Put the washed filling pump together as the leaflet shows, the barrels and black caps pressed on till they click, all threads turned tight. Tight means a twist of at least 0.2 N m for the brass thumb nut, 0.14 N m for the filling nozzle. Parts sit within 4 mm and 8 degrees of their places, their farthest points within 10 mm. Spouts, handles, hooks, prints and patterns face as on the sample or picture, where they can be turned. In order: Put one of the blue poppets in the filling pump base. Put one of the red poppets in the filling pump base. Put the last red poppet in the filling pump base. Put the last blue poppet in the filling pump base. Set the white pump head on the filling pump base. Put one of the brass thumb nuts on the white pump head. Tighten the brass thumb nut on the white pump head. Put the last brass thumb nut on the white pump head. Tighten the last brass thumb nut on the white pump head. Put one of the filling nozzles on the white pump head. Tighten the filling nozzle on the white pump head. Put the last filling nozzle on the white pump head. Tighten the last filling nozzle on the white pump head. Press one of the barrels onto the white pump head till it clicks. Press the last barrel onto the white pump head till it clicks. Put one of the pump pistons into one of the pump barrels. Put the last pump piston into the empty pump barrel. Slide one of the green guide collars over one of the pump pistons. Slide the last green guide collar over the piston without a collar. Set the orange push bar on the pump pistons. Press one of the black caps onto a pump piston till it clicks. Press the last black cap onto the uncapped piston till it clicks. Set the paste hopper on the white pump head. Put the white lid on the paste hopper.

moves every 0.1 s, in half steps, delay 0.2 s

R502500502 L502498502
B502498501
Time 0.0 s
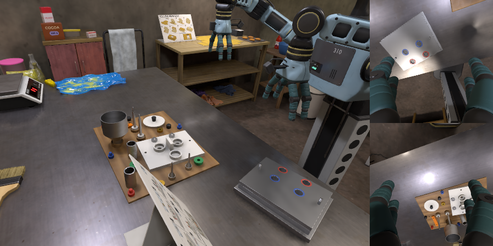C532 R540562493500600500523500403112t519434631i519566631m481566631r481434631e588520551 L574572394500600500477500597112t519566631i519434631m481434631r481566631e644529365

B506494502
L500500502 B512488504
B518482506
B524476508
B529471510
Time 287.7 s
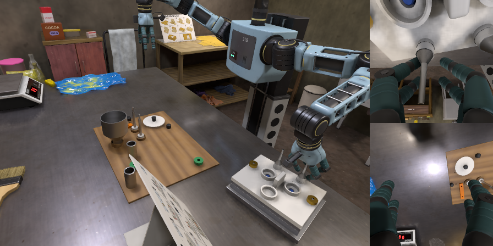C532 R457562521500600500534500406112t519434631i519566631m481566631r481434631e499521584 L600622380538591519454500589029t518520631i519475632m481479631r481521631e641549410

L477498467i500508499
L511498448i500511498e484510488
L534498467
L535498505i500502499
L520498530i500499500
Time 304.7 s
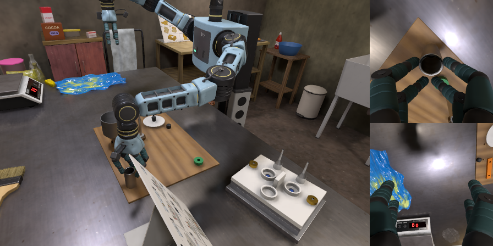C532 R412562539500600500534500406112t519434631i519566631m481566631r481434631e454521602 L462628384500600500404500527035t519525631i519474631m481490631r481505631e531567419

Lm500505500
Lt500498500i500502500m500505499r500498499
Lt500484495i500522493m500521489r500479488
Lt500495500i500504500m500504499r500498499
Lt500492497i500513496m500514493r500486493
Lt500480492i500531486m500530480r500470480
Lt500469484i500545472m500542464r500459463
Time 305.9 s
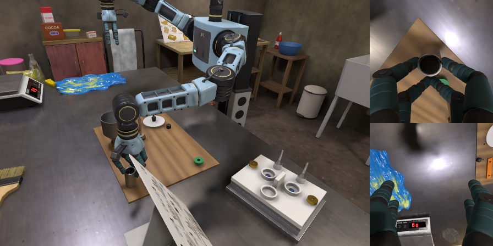C532 R412562539500600500534500406112t519434631i519566631m481566631r481434631e454521602 L462628384500600500404500527027t519520630i519476631m481494631r481503631e531567419

L503476504
L501480504
hold
hold
hold
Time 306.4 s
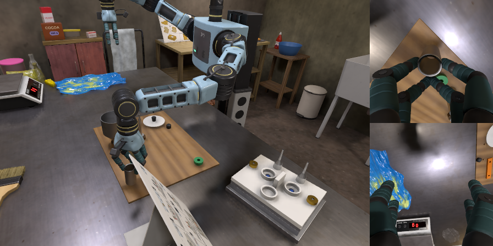C532 R412562539500600500534500406112t519434631i519566631m481566631r481434631e454521602 L462624384499600500404500527027t518520630i519476631m481494631r481503631e531565418

hold
Le496490501
Le494480499
Le492472497
hold
Lt501471486i499547469e492478499
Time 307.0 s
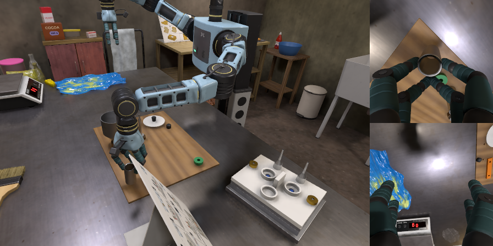C532 R412562539500600500534500406112t519434631i519566631m481566631r481434631e454521602 L462625384500600500404500527027t518520630i519476631m481494631r481503631e531562418

hold
hold
hold
hold
L523490503500492500500
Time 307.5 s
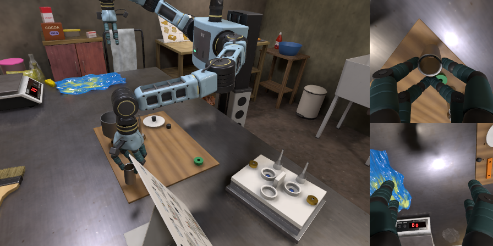C532 R412562539500600500534500406112t519434631i519566631m481566631r481434631e454521602 L462624384500600500404500527027t519520630i519476631m481494631r481503631e531560418

L545484504500482500500
L575478504500470500500
L595476503500462498500
L607474504500456498500
L611474503500456498500
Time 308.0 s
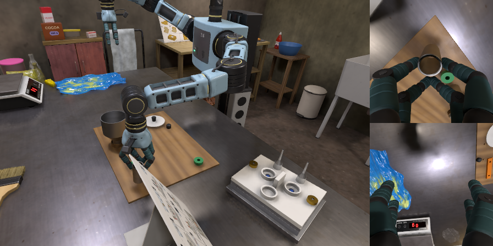C532 R412562539500600500534500406112t519434631i519566631m481566631r481434631e454521602 L473622384500600499401500512027t519520630i519476631m481494631r481503631e544558415

L611474503500456498500t500472486i499547468
L611474501500456498500i499547468
L611474501500454498500i499547468
L611476501502454498500i499547468
L611476501502456498500i499547468
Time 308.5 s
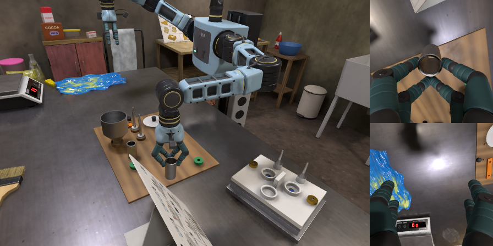C532 R412562539500600500534500406112t519434631i519566631m481566631r481434631e454521602 L500616384501600498403500475027t519520630i519476631m481494631r481503631e567555415

L613476499502456498500i499547468
L613474499500456498500i499547468
L613476499500456498500i499547468e578494538
L613476499501454496500i499547468e572498543
L613476499502454498500i499547468e566502543
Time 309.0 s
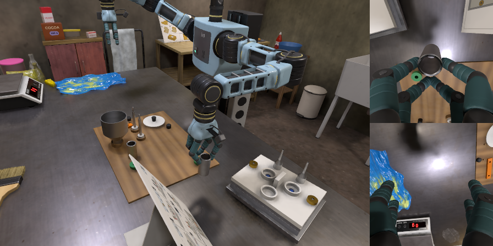C532 R412562539500600500534500406112t519434631i519566631m481566631r481434631e454521602 L522612383502600499415501447027t519520630i519476631m481494631r481503631e587553423

L613476497502456498500i499547468
L613476497502456498500i499547468
L613478497502456498500i499547468
L611478497499456496500i499547468
L606484496499456496500i499547468e540496545
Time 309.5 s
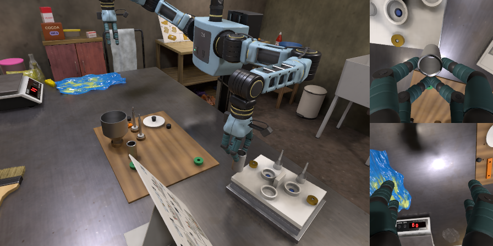C532 R412562539500600500534500406112t519434631i519566631m481566631r481434631e454521602 L550606382503600501442503419027t519520630i519476631m481494631r481503631e602552433

L598492497500456498500t500472487i499547468e534502540
L578506495502462498500i499547468
L554516497502470498500i498547468
L528514500500482498500i498547468
Li498547468
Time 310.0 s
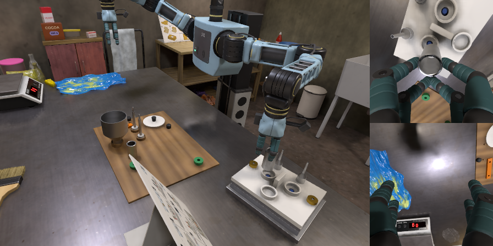C532 R412562539500600500534500406112t519434631i519566631m481566631r481434631e454521602 L567607380504600503467504406027t519520630i519477631m481494631r481503631e609552442

L503500504i498547468
Li498547468
Li498547468
Li498547468
L500502502i498547468
L500506502500500502500i498547468
L501510504i498547468
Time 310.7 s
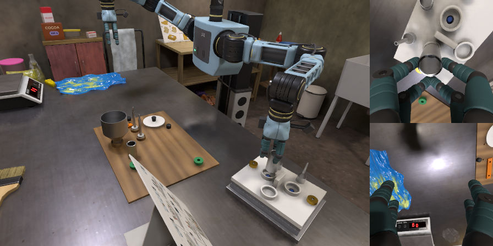C532 R412562539500600500534500406112t519434631i519566631m481566631r481434631e454521602 L568608380504600503469504405027t519520630i519477631m481494631r481503631e609552442

L501512504501500504500i498547468
L501512504i498547468
L501512504i498547468
L501512504i498547468
L501512504i498547468
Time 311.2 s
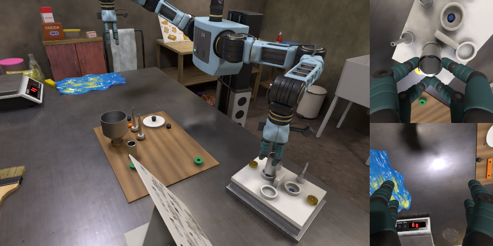C532 R412562539500600500534500406112t519434631i519566631m481566631r481434631e454521602 L568610381502600503469504405027t519520630i519477631m481494631r481503631e610552443

L500510502i498547468
L500510502i498547468
L502512502i498547468
L502512502i498547467
L500510502i498547467
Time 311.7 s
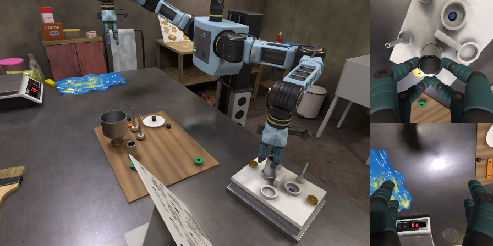C532 R412562539500600500534500406112t519434631i519566631m481566631r481434631e454521602 L568614381502600503469504405027t519520630i519477631m481494631r481503631e610553442

L500506502i498547467
Li498546468
L502498502i498546468
Li498546468
Li498546468
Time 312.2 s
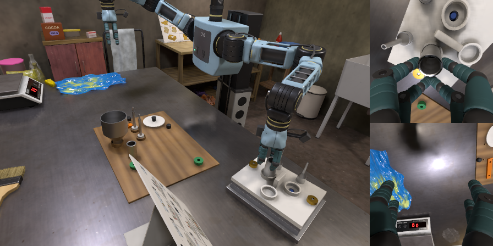C532 R412562539500600500534500406112t519434631i519566631m481566631r481434631e454521602 L568615381502600503469503405027t519520630i519477630m481494631r481503631e609553442

Li498546468
Li498546468
Li498546468
L500500502i498546468
L500504502i498546468
L500510502i498546468
L502514502i498546468
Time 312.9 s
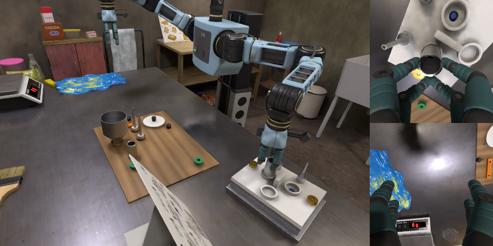C532 R412562539500600500534500406112t519434631i519566631m481566631r481434631e454521602 L568615381502600503469503405027t519520630i519477630m481494631r481503631e609553442

L502518502i498546468
L502522502i498546468
L502526500t500470484i500545471
L502530500
L502532500
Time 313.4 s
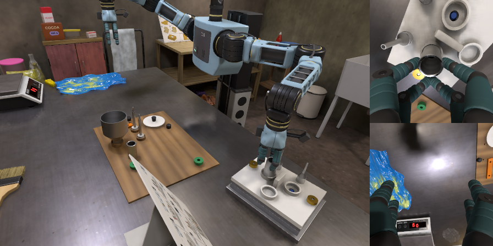C532 R412562540500600500534500406112t519434631i519566631m481566631r481434631e454521602 L568616381503600502469503405027t519521630i519478630m481494631r481503631e609552442

L502534500
L502532500
L504532501
L504528501
hold
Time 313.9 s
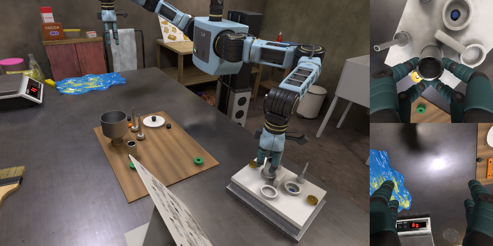C532 R412562540500600500534500406112t519434631i519566631m481566631r481434631e454521602 L567619381503600502470503405027t519520629i519477630m481494631r481503631e609553441

hold
L502512502502500502500t500476490i500538480m500536472r500464471
L502506502t500490497i500516495m500516492r500484492
L502504502500500500500t500501500i500499500m500499500r500501500
L502506502500500502500t500503500i500497500m500497500r500503500
Lt500504500i500496500m500496499r500504499
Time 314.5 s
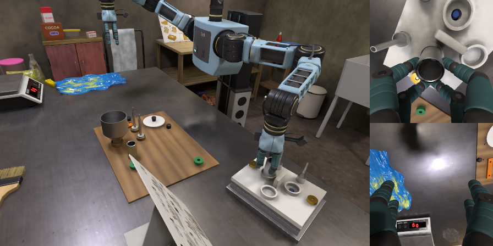C532 R412562539500600500534500406112t519434631i519566631m481566631r481434631e454521602 L567619381504600502470503405029t519521629i519476630m481494631r481504631e609552442

Lt500515501i500486500m500478499r500522499
Lt500515502i500486501m500477500r500525500
Lt500508502i500493501r500521500
Lt499498501i500501501
L500498502i500505500
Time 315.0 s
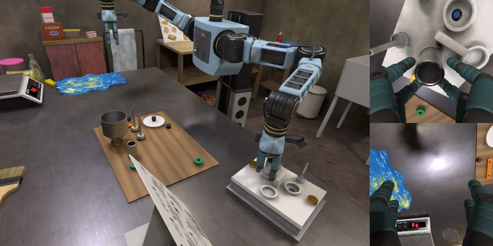C532 R412562539500600500534500406112t519434631i519566631m481566631r481434631e454521602 L568620381503600502470503405058t519537631i519462631m481472631r481527631e609552442

L498498502
Lt500499500r500501500
hold
hold
L500476502
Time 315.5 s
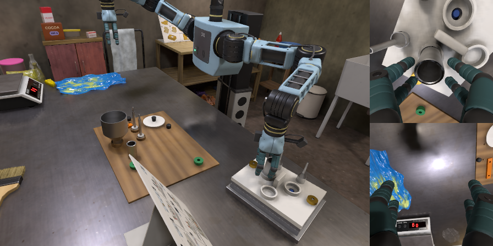C532 R412562539500600500534500406112t519434631i519566631m481566631r481434631e454521602 L567620381503600502470503405050t518533631i519467631m481468631r481532631e609552442

L493458505500504502500e500500500
L462454515501510504500e495504493
L425466528501516504500
L396480536503522504500
L382492540503522506500
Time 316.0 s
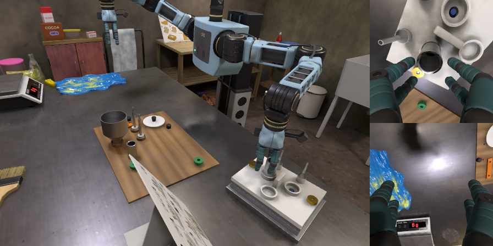C532 R412561539500600500534500406112t519434631i519566631m481566631r481434631e454521602 L563614382502600502466503406050t518533631i519467631m481468631r481532631e609552441

L378498541503522506500e462504457
L379502543501522508500e455508454
L379502543503522508500e449510450
L379502543503522508500e441508450
L379502543503522506500
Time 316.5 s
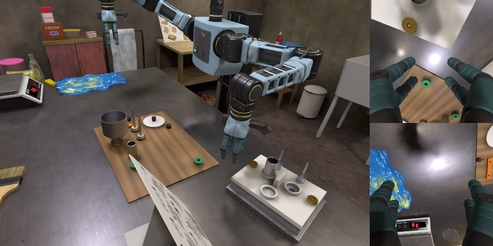C532 R412562539500600500534500406112t519434631i519566631m481566631r481434631e454521602 L534613392498600504449503414050t518533631i519467631m481468631r481532631e600553431

L379502543503522506500
L378502541503522506500
L378502541503522508500
L378502541503522508500
L379502543503522508500
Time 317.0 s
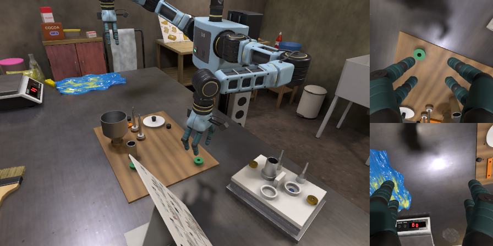C532 R412562539500600500534500406112t519434631i519566631m481566631r481434631e454521602 L507613400496600507435503424050t518533631i519467631m481468631r481532631e582554420

L379502543503520506500
L378502541503520506500
L378502541503522508500
L378504541503522508500e386502493
L378508541503522508500e385502503
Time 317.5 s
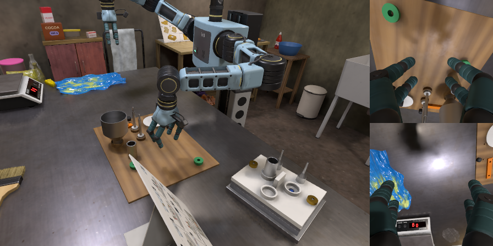C532 R412562539500600500534500406112t519434631i519566631m481566631r481434631e454521602 L482614409494599510424502435050t518533631i519467631m481468631r481532631e559555414

L382512538503522506500e383500512
L403524531503522506500e403512517
L429530524503518506500e424510516
L461526513e459512512
hold
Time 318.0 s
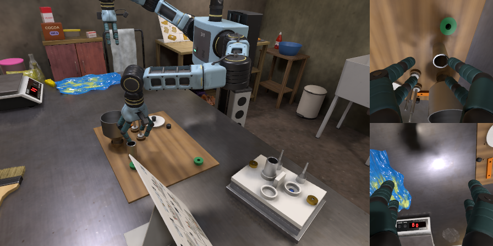C532 R412562539500600500534500406112t519434631i519566631m481566631r481434631e454521602 L456617417493599515414501449050t518533631i519467631m481468631r481532631e536557416

L500502502498502502500
hold
L502498502
hold
hold
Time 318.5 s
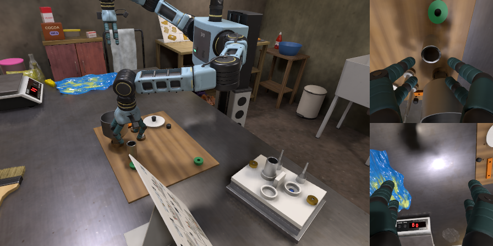C532 R412562539500600500534500406112t519434631i519566631m481566631r481434631e454521602 L453620418492598516412500452050t518533631i519467631m481468631r481532631e534557417

L502514500
L502528500
L504540501
L502538502
L502526502
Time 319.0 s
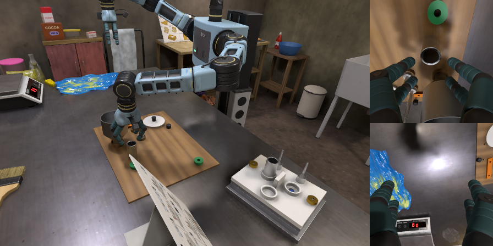C532 R412562539500600500534500406112t519434631i519566631m481566631r481434631e454521602 L453623418492598516412500452050t518533631i519467631m481468631r481532631e534559417

hold
hold
Lt500495500i500505500m500505500r500495500
hold
Lt500495500i500505500m500505500r500495500
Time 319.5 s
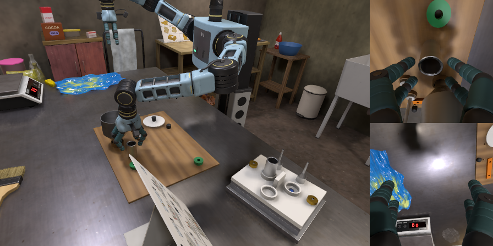C532 R412562539500600500534500406112t519434631i519566631m481566631r481434631e454521602 L453628418492598515412500452048t518532631i519468631m481469631r481531631e533560417

Lt500495500i500505500m500505500r500495500
Lt500495500i500505500m500505500r500495500
Lt500495500i500505500m500505500r500495500
Lt500495500i500505500m500505500r500495500
Lt501500500i500500499m500505500r500495500
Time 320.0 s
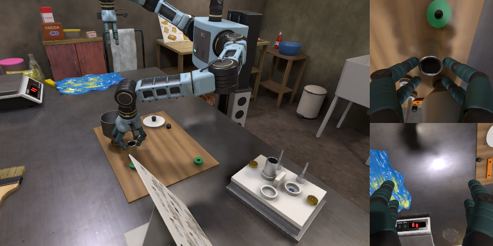C532 R412562539500600500534500406112t519434631i519566631m481566631r481434631e454521602 L453628418492598515412500452033t518524631i519474631m481476631r481524631e533560417

Lt500501500m500505500r500495500
Lm500505500r500495500
Lm500505500r500495500
Li500499501m500505500r500495500
Lm500505500r500495500
